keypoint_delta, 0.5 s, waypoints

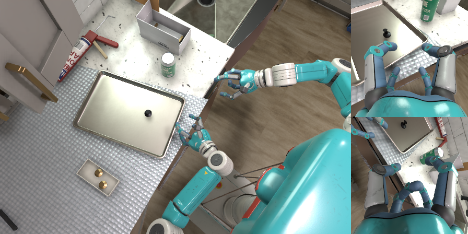R 188 914 420, -80 60 10, 13 0 99, 50, tips 0 -32 123, 48 0 123, 0 31 124, 17 0 84. L 55 994 290, -48 47 74, 41 -62 67, 69, tips 0 41 123, 41 0 123, 0 -41 124, -41 0 123. Camera 1063, 1 95 31, 100 -1 0

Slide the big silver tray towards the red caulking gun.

R500500500500500496501500504t500499500i500500500m500500500r500500500 L525477492499502496502496502t500500501i500500500m500501500r499500500
